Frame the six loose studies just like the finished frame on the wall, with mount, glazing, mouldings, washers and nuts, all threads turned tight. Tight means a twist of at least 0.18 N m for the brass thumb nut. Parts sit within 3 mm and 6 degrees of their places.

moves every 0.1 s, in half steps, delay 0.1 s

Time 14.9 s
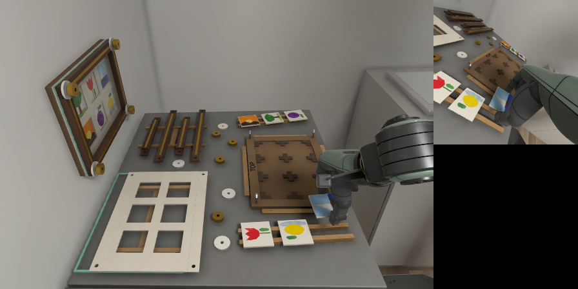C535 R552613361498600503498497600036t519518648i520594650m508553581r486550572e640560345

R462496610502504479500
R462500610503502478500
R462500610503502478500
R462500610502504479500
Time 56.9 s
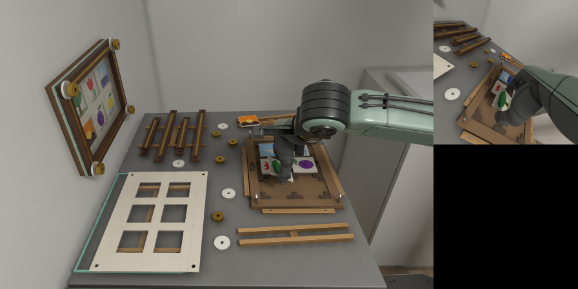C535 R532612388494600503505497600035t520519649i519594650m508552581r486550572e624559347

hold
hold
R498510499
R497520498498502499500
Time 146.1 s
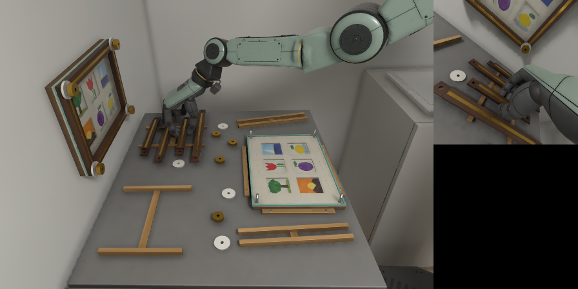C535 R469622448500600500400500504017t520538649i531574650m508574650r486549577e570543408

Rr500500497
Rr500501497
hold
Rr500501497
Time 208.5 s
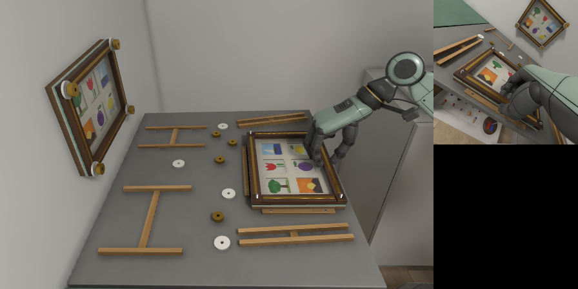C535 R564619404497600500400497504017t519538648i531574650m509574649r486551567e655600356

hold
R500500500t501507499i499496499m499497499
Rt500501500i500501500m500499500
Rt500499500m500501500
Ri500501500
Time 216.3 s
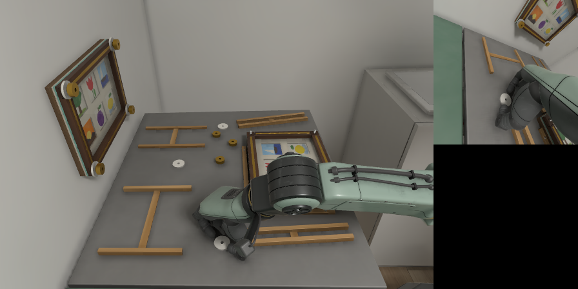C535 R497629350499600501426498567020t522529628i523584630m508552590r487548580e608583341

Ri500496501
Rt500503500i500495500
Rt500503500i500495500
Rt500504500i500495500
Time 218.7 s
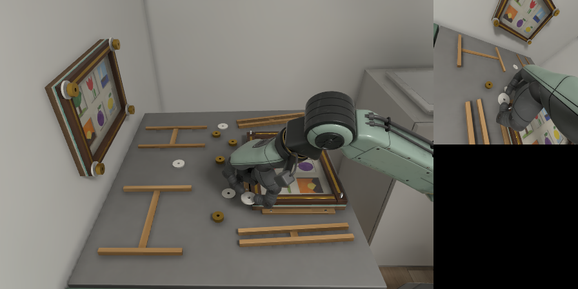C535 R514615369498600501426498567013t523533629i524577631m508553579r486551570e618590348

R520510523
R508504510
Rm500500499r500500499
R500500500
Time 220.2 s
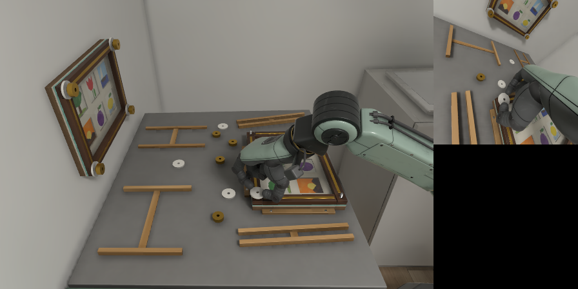C535 R518618375499600501426498567013t523533629i524577631m508554576r486552567e624592351

R500506500
R500504500
R502504501
R502502501
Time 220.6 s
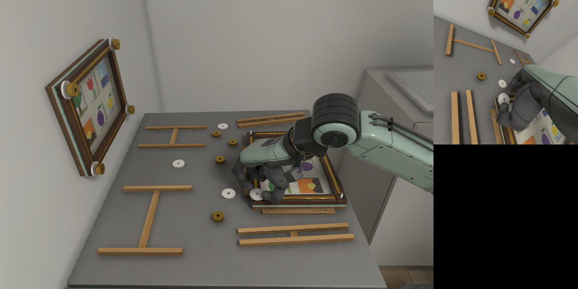C535 R518619375499600501426498567013t523533629i524577631m508554576r486552567e624592351

hold
hold
R500502500
R500506500
R500508500
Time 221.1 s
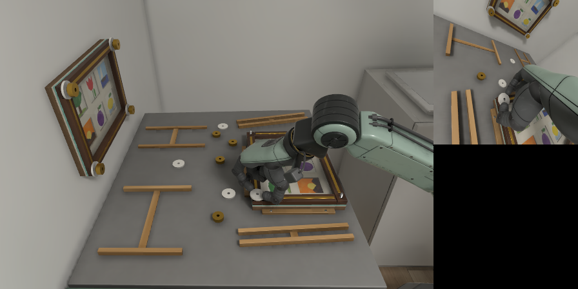C535 R518619375499600501426498567013t523533629i524577631m508554576r486552567e624592351

R500506500
R500504500
hold
hold
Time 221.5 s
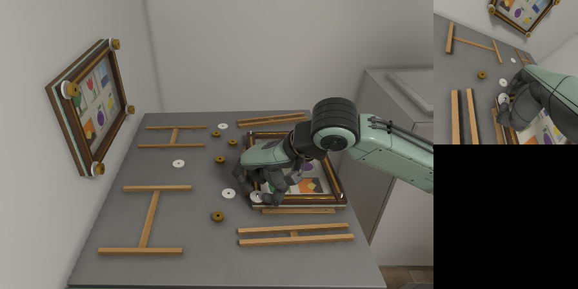C535 R518621375499600501426498567013t523533629i524577631m508554576r486552567e625593351

hold
Rt500502499i500497499
Rt501500500i500499500
Rt500499500i500501500
hold
Rt500498500i500502500
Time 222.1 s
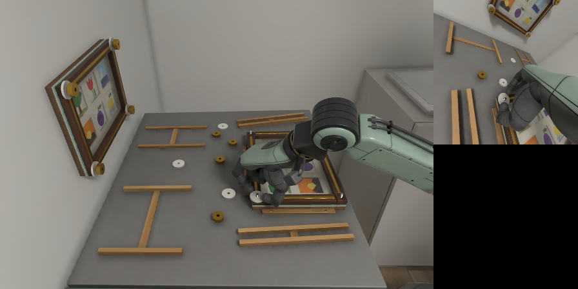C535 R518621375499600501426498567013t523533629i524577631m508554576r486552567e625593351

Rt499496500i499505500m500499506r500498505
Rt500494500i499508500m500500507r500499506
Rm500500507r500499506
Rm500500507r500499506
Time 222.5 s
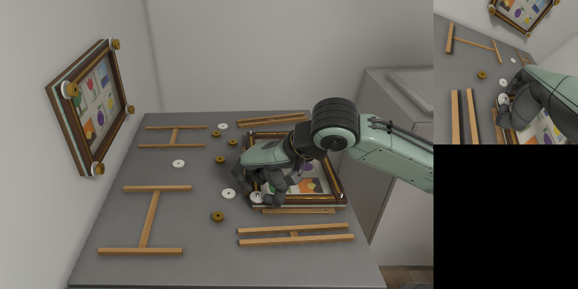C535 R518621375499600501426498567020t522529629i523583631m508553581r487550572e625593351

Rm500499506r500499505
Rr500499504
Rm500499502
Rt499501499
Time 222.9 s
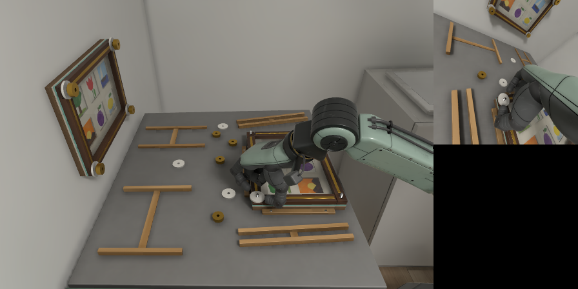C535 R518621375499600501426498567024t523526629i523586631m508553589r487549579e625593351

Rr500500501
hold
R500494500t500498500i499502499
R498484499
R487472505500508500500
R468464519500520500500
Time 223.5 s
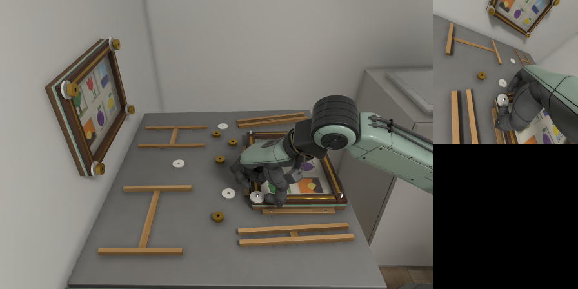C535 R518619375499600501426498567025t522525628i522587630m508552589r487549580e624592351

R451476530500530500500
R441504535500536500500
R442524533502536501500
R459532525502526501500
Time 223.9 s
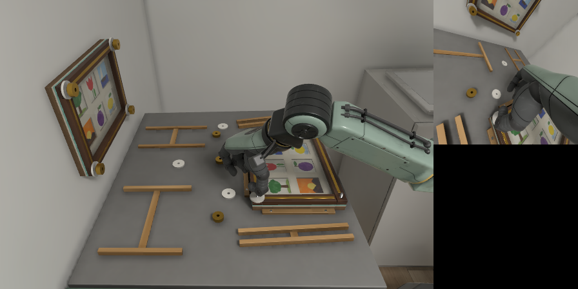C535 R510614379499600501439498579026t522525629i522588630m508552589r487549580e611586351

R477528513502514501500
R491514506502506501500
hold
R501500498500500500500
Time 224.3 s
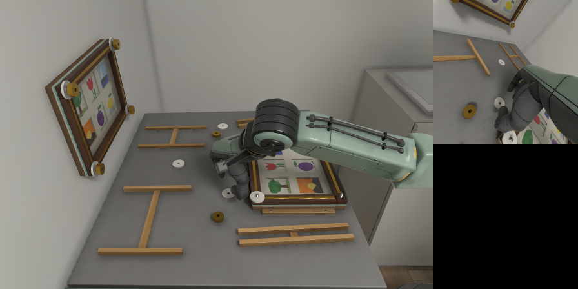C535 R502620384499600502453498588026t522525629i522588630m508552589r487549580e604581352

hold
R500504500
R501514503
R502526501
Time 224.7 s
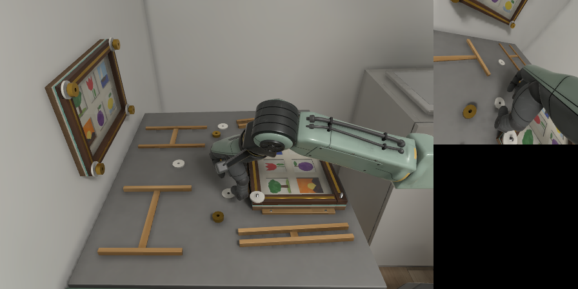C535 R502621384499600502454498589026t522525629i522588630m508552589r487549580e604581352

R502536501
R502536501
R502526501
R500512500
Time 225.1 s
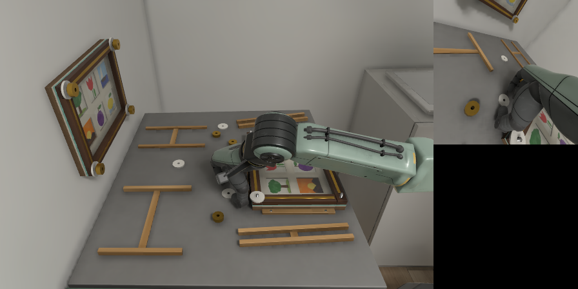C535 R502628384499600502454498589026t522525629i522588630m508552589r487549580e605582352

R500504500
Ri500500501
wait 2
Rt500502501i500498501
Rt500505500i500495500
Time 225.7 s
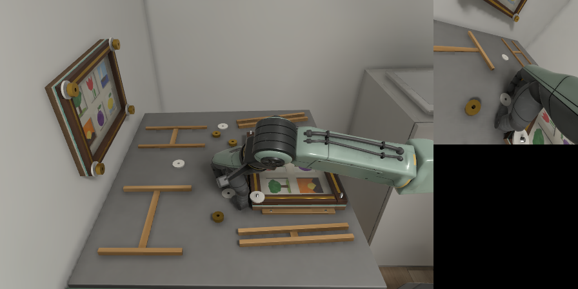C535 R502629385499600502454498589026t522525628i522587630m508552589r487549580e606582352

hold
Rt500504500i500495500
Ri500496500
Ri500496501
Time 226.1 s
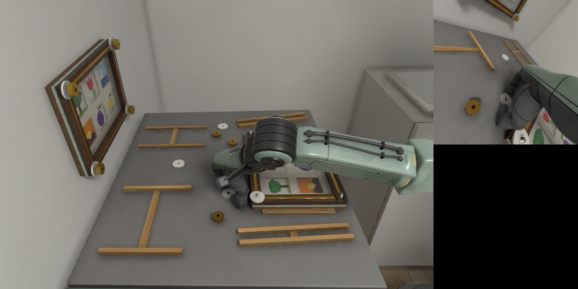C535 R502629385499600502454498589018t522530628i523582630m508552589r487549580e606582352

Rt500502500i500496500
Rt500503500i500496500
Rt500504500i500496500
Rt500499500i500500501
Rt500501499i500498499m500500499r500500499
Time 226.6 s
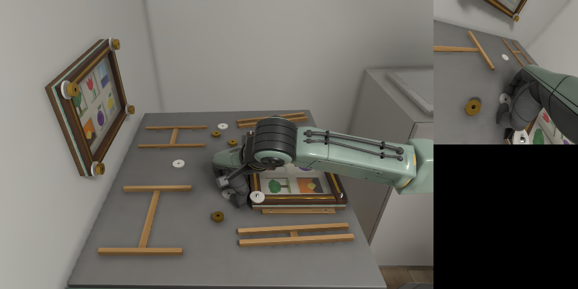C535 R502629385499600502454498589014t522532629i523578630m508552589r487549580e606582352

Rt501504498i501496498m500500496r500500496
Rt500503499i500497499
Rm500500496r500500496
Rt500503499i501495499m500500496r500500497
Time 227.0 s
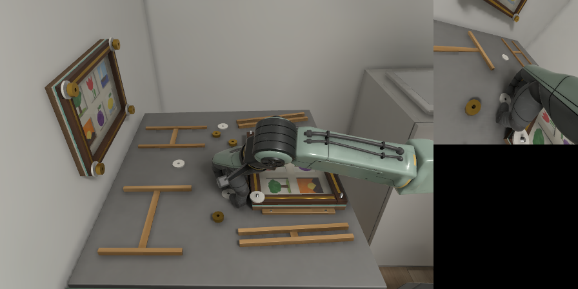C535 R502629385499600502453498588013t523533628i523578630m508552586r487549576e606582352

Ri501495498m500500496r500500497
Rm500500496r500501497
R500502500
R500496500t499503499m500500496r500501497
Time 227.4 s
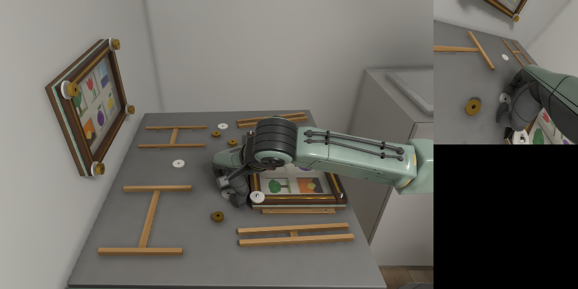C535 R502629385499600502453498588013t523533628i523578630m508552580r487549572e606582352

R503484499
R506464499t499502499m500501497r500501497
R519448496500498500500
R542440492500496500500m500502499r500501498
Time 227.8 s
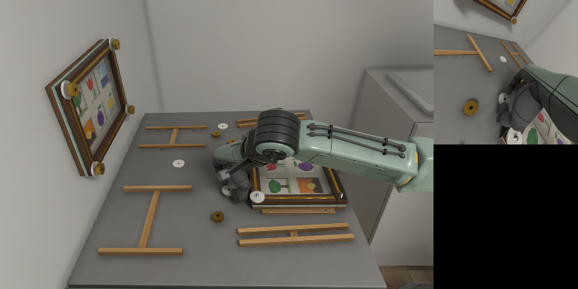C535 R503623384499600502453498588013t522533629i524577630m508553577r487551569e606582352

R567446487500494500500
R590464484498494499500t500503498
R604482481499492497500t500504498i501494498
R611494478499492497500
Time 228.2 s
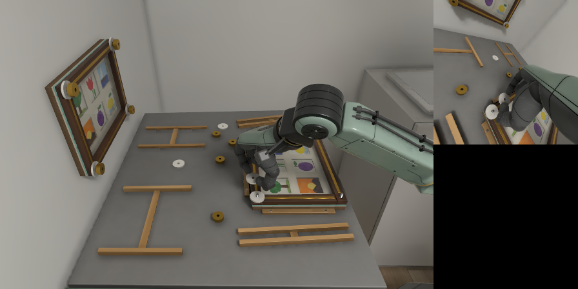C535 R516614382498600502450498587013t522534629i524577630m508554576r487551567e616589351

R614502478499492497500
R613504479499490497500
R611504478499490497500
R611508478499492497500
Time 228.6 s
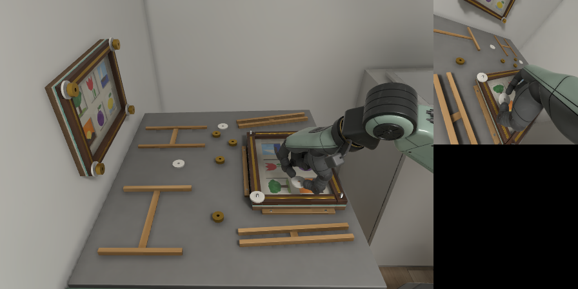C535 R541613377498600502444498583013t522534629i524577630m508554576r487551567e638597349

R599514482499492497500
R574516487
R544514491500496500500
R519508496
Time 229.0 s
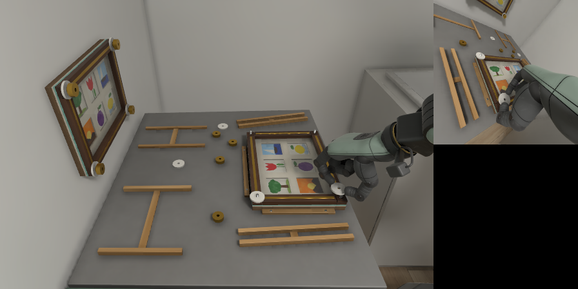C535 R561615373498600502440498580013t522534629i524577630m508554576r487551567e659601348

R506502499499500497500
R500500500
hold
R500502500
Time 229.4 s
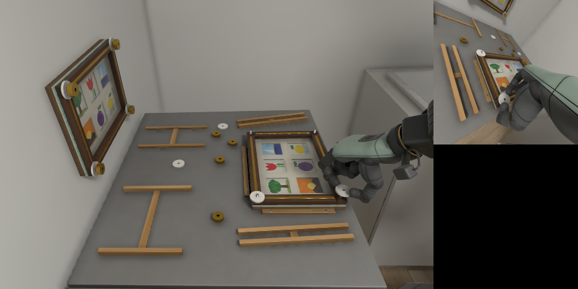C535 R564616372499600502439498579013t522534629i524577630m508554576r487551567e662601347

R500504500
R499506502
R499508502
R499506502
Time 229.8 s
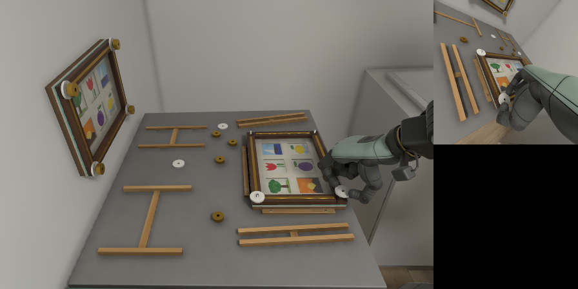C535 R564617372499600502439498579013t522534629i524577630m508554576r487551567e662601347

hold
hold
R500502500
R500506500
R500506500
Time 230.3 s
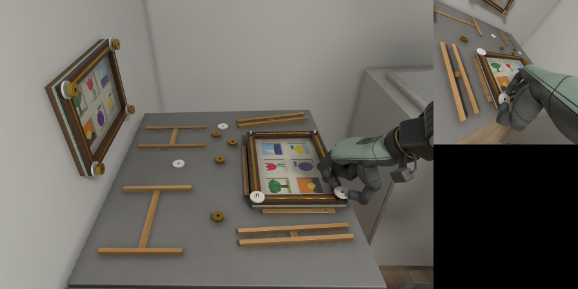C535 R564618372499600502439498579013t522534629i524577630m508554576r487551567e662601347

R500506500
hold
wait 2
R500502500
R500506500
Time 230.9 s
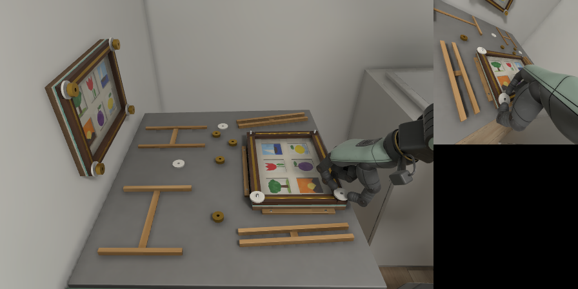C535 R564619372499600502439498579013t522534629i524577630m508554576r487551567e663601347

R500508500
R501506498
R501504498
R500502500
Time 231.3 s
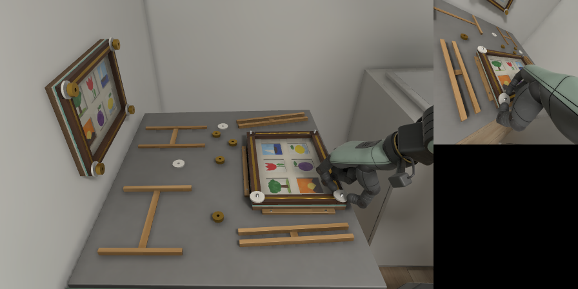C535 R564620372499600502439498579013t522534629i524577630m508554576r487551567e664601347

hold
hold
Rt500502499i500497499
Rt499500500i500499500
Rt500499500i500501500
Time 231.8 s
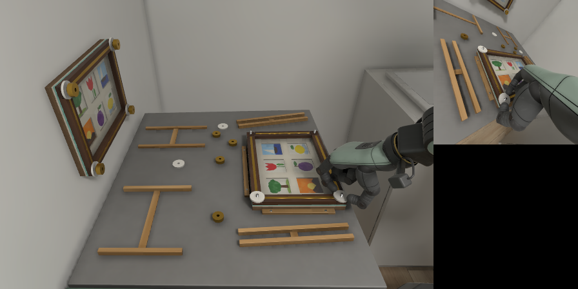C535 R564621372499600502439498579013t522534629i523577630m508554576r487551567e664601347

hold
Rt500498500i500502500m500500501r500500501
Rt500495500i499506500m500499506r500498506
Rt500494500i499507500m500500507r500499506
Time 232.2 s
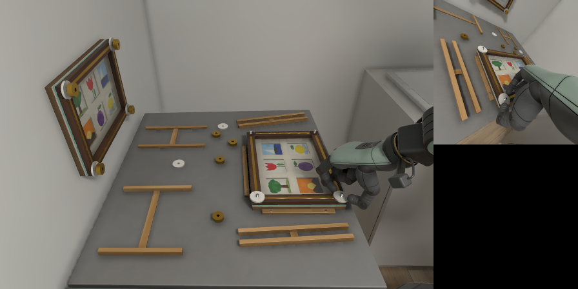C535 R564621372499600502439498579016t522532629i523579630m508554577r487551568e664601347

Rt500496500m500500507r500499507
Rm500499506r500499506
Rm500499505r500499505
Rm500499504r500499503
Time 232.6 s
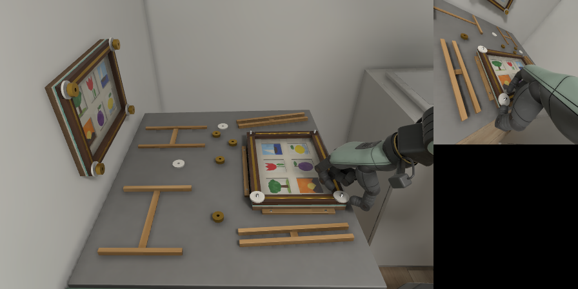C535 R564621372499600502439498579024t522527629i522585630m508553585r487549576e664601347

hold
Rr500500501
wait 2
R500490500t500498500i500502500
R500478500
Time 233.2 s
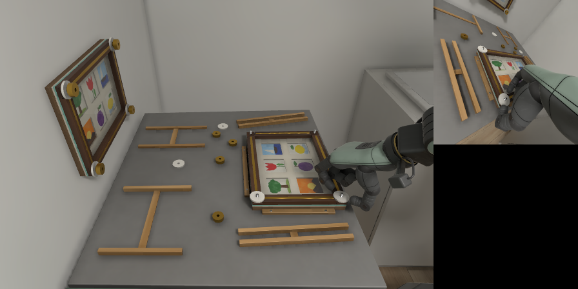C535 R564621372499600502439498579023t522527629i522586630m508552589r487549580e664601347

R500474500
R500476500
R500486500
hold
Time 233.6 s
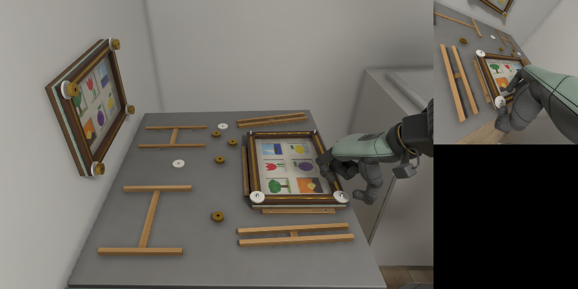C535 R564616372499600502439498579026t522525629i522587630m508552589r487549580e662601347

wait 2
R501500496 B500500499
R500500493500498500500 B501500496
R500500493 B502500492
R503500492 B503500489
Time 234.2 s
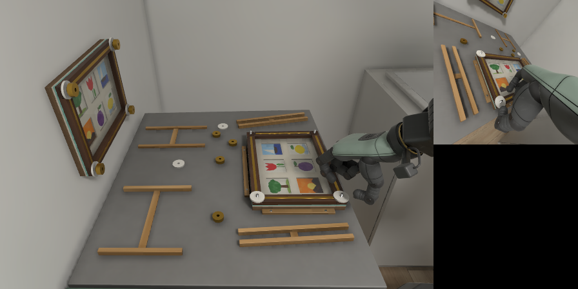C535 R564615372499600502439498579026t522525629i522587630m508552589r487549580e661601348

R503500488500498500500 B503500487
R502500479500496500500 B504500485
R501500474500494500500 B505500483
R502500472500494500500 B505500481
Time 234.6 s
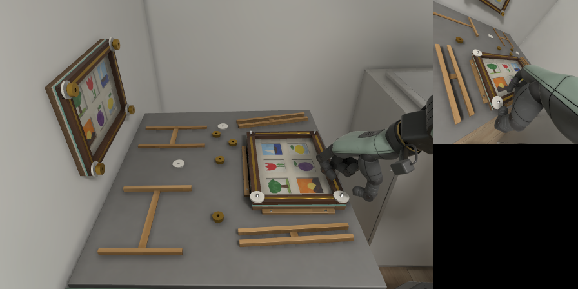C535 R564615374499600502440498580026t522525629i522587630m508552589r487549580e661601349

R501500469500494500500 B505500480
R500500464499492502500 B506500479
R500500461497492501500 B506500478
R500500461498492499500 B506500477
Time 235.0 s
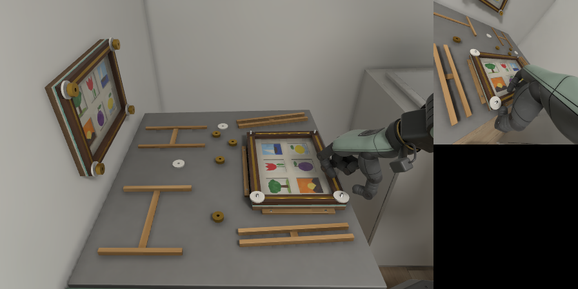C535 R565615376499600502441497581026t522525629i522587630m508552589r487549580e662601351

R498500460500492500500 B506500477
R499500458500492500500 B506500478
R499500458498492499500 B505500479
R498500460498492499500 B505500481
